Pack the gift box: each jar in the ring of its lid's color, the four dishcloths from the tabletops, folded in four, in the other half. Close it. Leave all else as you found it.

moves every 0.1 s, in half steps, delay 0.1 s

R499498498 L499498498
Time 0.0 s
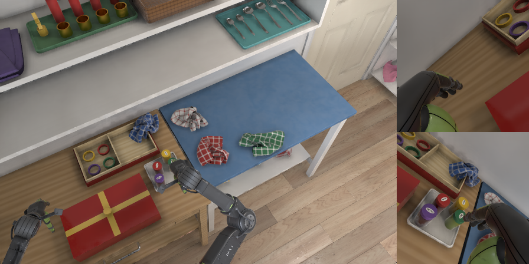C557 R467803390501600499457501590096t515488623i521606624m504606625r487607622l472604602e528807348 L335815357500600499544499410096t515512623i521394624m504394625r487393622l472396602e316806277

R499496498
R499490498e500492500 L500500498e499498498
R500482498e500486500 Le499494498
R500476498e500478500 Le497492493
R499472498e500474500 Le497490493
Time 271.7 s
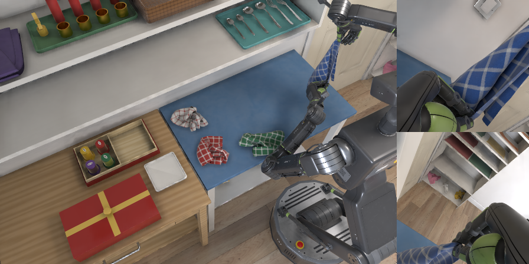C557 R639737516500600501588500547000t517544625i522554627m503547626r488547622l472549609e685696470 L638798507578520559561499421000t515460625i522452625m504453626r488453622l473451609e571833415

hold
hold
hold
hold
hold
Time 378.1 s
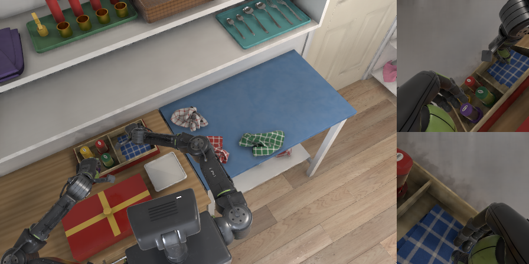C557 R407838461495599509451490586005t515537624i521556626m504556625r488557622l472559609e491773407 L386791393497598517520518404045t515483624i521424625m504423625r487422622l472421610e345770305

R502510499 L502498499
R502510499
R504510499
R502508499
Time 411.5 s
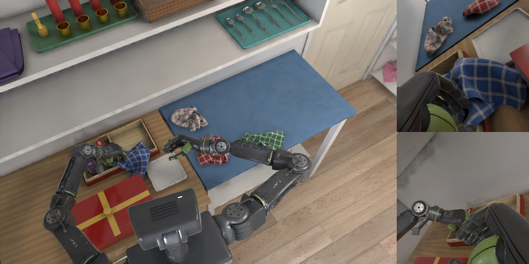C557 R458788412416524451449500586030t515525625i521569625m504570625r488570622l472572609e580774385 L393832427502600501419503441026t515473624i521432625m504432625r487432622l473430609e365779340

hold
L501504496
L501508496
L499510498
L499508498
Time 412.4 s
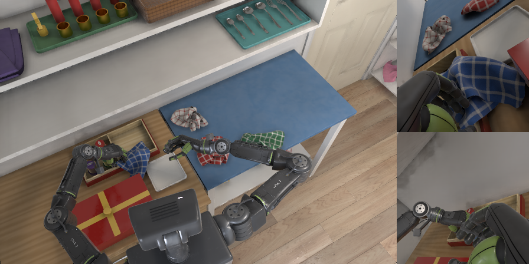C557 R458788412416524451449500586030t515525625i521569625m504570625r488570622l472572609e580774386 L393833427502600501419503441027t515474624i521432625m504432625r487432622l473430609e365780341

hold
hold
hold
Lt500495500i500504500m500504500r500505500l500505500
hold
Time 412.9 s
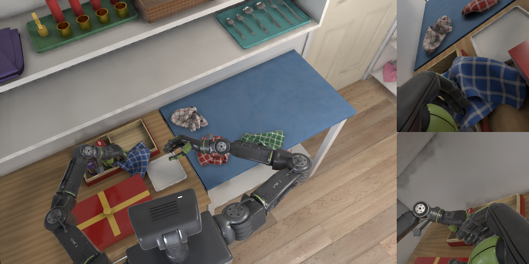C557 R458788412416524451449500586030t515525625i521569625m504570625r488570622l472572609e580774385 L393833427502600501419503441027t515474625i521432625m504432625r487432622l473430609e365780340

Lt500494499i500504500m500504500r500505500l500505500
Lt500494499i500504500m500504500r500506500l500505500
Li500504500m500504500r500505500l500505500
Li500504500m500504500r500506500l500505500
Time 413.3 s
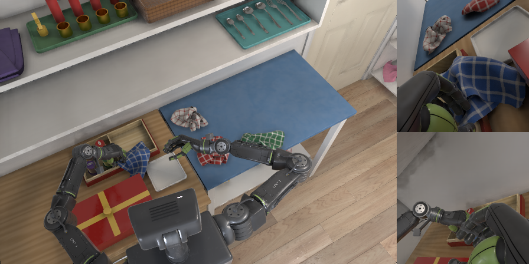C557 R458788412416524451449500586030t515525625i521569625m504570625r488570622l472572609e580774386 L393833427502600501419503441017t515469624i521437625m504436625r487438622l472436609e365780340

Lt500497500i500504500m500504500r500506500l500505500
Lt500497500i500504500m500504500r500506500l500505500
Lt500497500i500505500m500504500r500506500l500505500
L500500498t500496500i500505500m500505500r500506500l500505500
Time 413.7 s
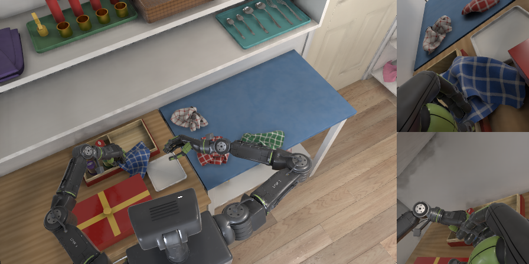C557 R458788412416524451449500586030t515525625i521569625m504570625r488570622l472572609e580774385 L393833427502600501419503441009t515466624i521441625m504441625r487445622l472442609e365780340

Lt500496500i500505500m500505500r500506500l500505500
Lt500496500i500505500m500505500l500505500
Lt500495500i500505500m500505500l500505500
Lt500495500i500506499m500505500
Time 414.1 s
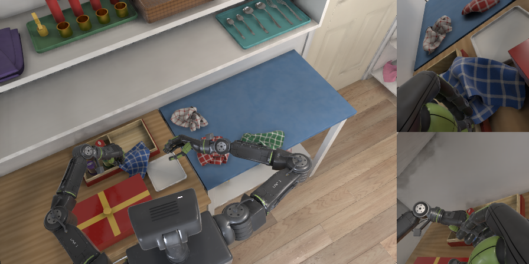C557 R458788412416524451449500586030t515525625i521569625m504570625r488570622l472572609e580774385 L393833427502600501419503441001t515463624i521447626m504447625r487452622l472448609e365780340

Lt500494500i500506498m500505500
Lt500493500
L500500498t500492499
Lt500493497
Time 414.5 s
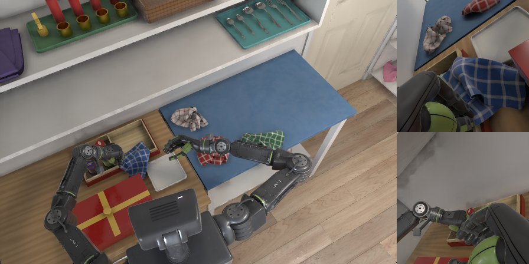C557 R458788412416524451449500586030t515525625i521569625m504570625r488570622l472572609e580774386 L393833427502600501419503441000t515461626i521451625m504451626r487453622l472452609e365780340

L499500498t501485495i499508497m501506497
Lt501478492i499511496m501508496
Lt502477492i499511496
Lt502478492
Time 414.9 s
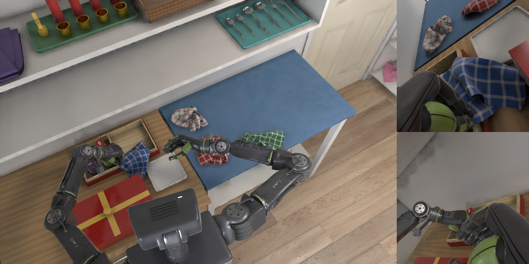C557 R458788412416524451449500586030t515525625i521569625m504570625r488570622l472572609e580774386 L393833427502600501419503441000t515459625i522451625m504450627r487453622l472452609e365780340

hold
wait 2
L501500496
hold
L499500498
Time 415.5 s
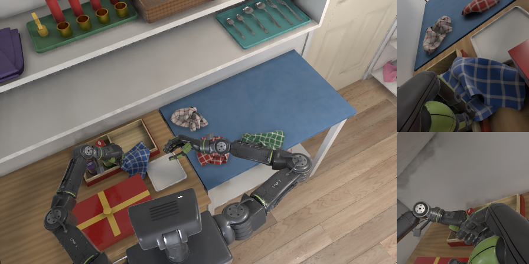C557 R458788412416524451449500586030t515525625i521569625m504570625r488570622l472572609e580774385 L393833427502600501419503441000t514456625i523452625m503450627r487453622l472452609e365780340

hold
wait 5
L501492496502496499500
L503484497502494499500
L503478497502494499500
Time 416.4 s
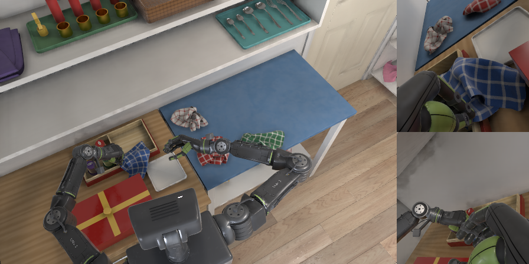C557 R458788413416524451449500586030t515525625i521569625m504570625r488570622l472572609e580774385 L393833427503600502420504439000t514456625i523452625m503450627r487453622l472452609e365780340

L503474497502494499500
L503474497502494499500
L503476497502494499500
L503478497502494499500
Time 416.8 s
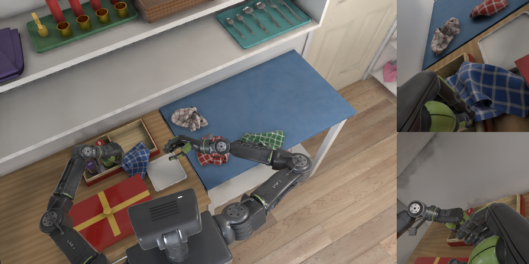C557 R458788412416524451449500586030t515525625i521569625m504570625r488570622l472572609e580774385 L394828427503600504423505436000t514456625i523452625m503450627r487453622l472452609e363778338

L503476497501494496500
L503478497501494496500
L503480497502496499500
hold
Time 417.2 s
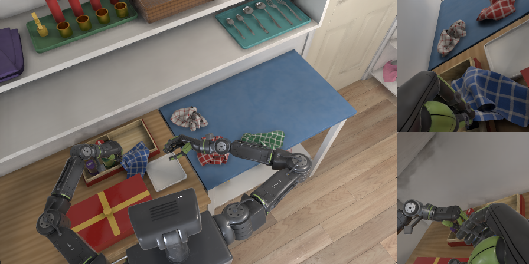C557 R458788412416524451449500586030t515525625i521569625m504570625r488570622l472572609e580774385 L395824426505600505426507433000t514456625i523452625m503450627r487453622l472452609e361777337

L500494498
hold
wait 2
L503482495502492499500t503482493
L508466494505484495500t502483493i497509496
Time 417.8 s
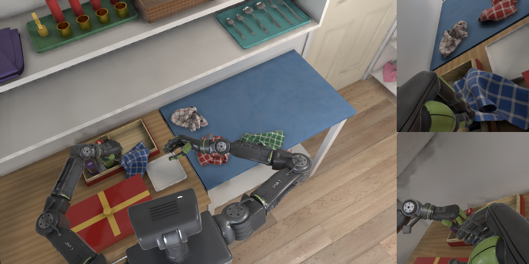C557 R458788412416524451449500586030t515525625i521569625m504570625r488570622l472572609e580774385 L395823427505600505426507433000t514456625i523452625m503450627r487453622l472452609e361776336

L510452492508476494500t502483494m501508496
L511446490510474494500t502484494e476466472
L513442489510472494500i497509496
L513444489510472492500
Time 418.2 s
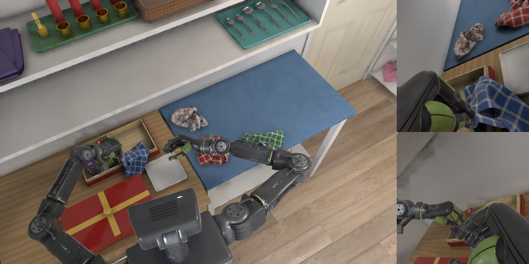C557 R458788412416524451449500586030t515525625i521569625m504570625r488570622l472572609e580774385 L397816426507599510436513424000t514456625i523452625m503450627r487453622l472452609e356771331

L513444489510472492500
L514444485510472492500
L514442483508474494500
L513444480505476495500m502507496
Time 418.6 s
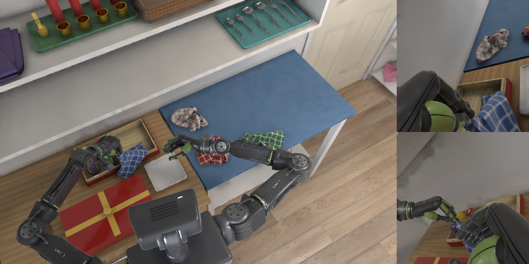C557 R458788412416524451449500586030t515525625i521569625m504570625r488570622l472572609e580774386 L400804424509598519454521414000t514455625i523451625m502450627r487453622l472452609e353764325

L513446478505478497500t503486495
L512448476504480499500
L512446474504480499500e497468487
L512446474504478499500t501503500i498499500m500498499r500496500l501496500e500462490
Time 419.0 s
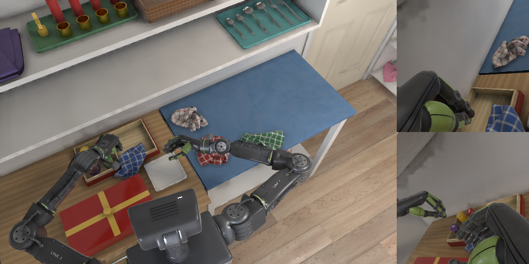C557 R458788412416524451449500586030t515525625i521569625m504570625r488570622l472572609e580774386 L403791420507596526472527408000t514454624i523450625m504452626r487453622l472452609e351758322

L512446474504478499500
L510448474502480499500
L510448474502480499500t501499499i499503499l500498500
L510448474500480498500i500503499
